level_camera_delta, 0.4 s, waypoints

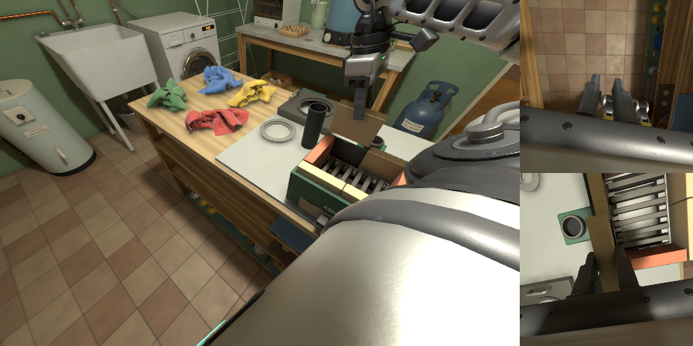R 234 237 386, 22 96 -16, -64 1 -77, 24. L -415 183 60, -16 96 21, 78 0 62, 18. Base. Head -38 50. Camera 471, 0 77 64, 100 0 0

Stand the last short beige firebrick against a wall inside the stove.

R499531499498501500476 L500500500 B500500500
